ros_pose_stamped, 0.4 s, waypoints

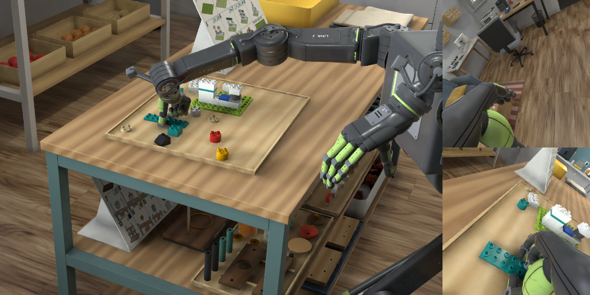R 598 -426 6, 10 -7 -99, -52 -86 1, 15, tips 17 25 106, 17 68 107, 6 43 70, -10 40 62, -21 39 56. L 358 355 293, 0 0 -100, -100 0 0, 96, tips 15 12 123, 21 -106 124, 4 -106 125, -13 -107 122, -28 -104 102. Base. Camera 817 1325 912, -19 -85 -49, -98 19 4
right_pose: {position: {x: 0.5984, y: -0.4264, z: 0.0055}, orientation: {x: 0.962, y: -0.268, z: 0.058, w: 0.019}}
right_gripper: {position: 0.0154}
right_thumb: {thumb_x: 0.0169, thumb_y: 0.0252, thumb_z: 0.1062}
right_index: {index_x: 0.0172, index_y: 0.0677, index_z: 0.1072}
right_middle: {middle_x: 0.0061, middle_y: 0.0434, middle_z: 0.0704}
right_ring: {ring_x: -0.0099, ring_y: 0.0401, ring_z: 0.0623}
right_little: {little_x: -0.0208, little_y: 0.0390, little_z: 0.0560}
left_pose: {position: {x: 0.3578, y: 0.3552, z: 0.2927}, orientation: {x: 0.708, y: -0.706, z: 0.001, w: 0.001}}
left_gripper: {position: 0.0960}
left_thumb: {thumb_x: 0.0150, thumb_y: 0.0120, thumb_z: 0.1231}
left_index: {index_x: 0.0211, index_y: -0.1056, index_z: 0.1242}
left_middle: {middle_x: 0.0040, middle_y: -0.1062, middle_z: 0.1253}
left_ring: {ring_x: -0.0126, ring_y: -0.1069, ring_z: 0.1215}
left_little: {little_x: -0.0282, little_y: -0.1044, little_z: 0.1022}
base: {forward: 0.0000, left: 0.0000, turn_left: 0.000}

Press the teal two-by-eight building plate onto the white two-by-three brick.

right_pose: {position: {x: 0.5990, y: -0.4268, z: 0.0105}, orientation: {x: 0.962, y: -0.268, z: 0.057, w: 0.019}}
right_gripper: {position: 0.0004}
right_thumb: {thumb_x: 0.0170, thumb_y: 0.0283, thumb_z: 0.1050}
right_index: {index_x: 0.0174, index_y: 0.0633, index_z: 0.1061}
right_middle: {middle_x: 0.0062, middle_y: 0.0434, middle_z: 0.0659}
right_ring: {ring_x: -0.0099, ring_y: 0.0405, ring_z: 0.0581}
right_little: {little_x: -0.0207, little_y: 0.0393, little_z: 0.0530}
left_pose: {position: {x: 0.3580, y: 0.3547, z: 0.2928}, orientation: {x: 0.708, y: -0.706, z: 0.001, w: 0.001}}
base: {forward: 0.0001, left: 0.0001, turn_left: 0.001}
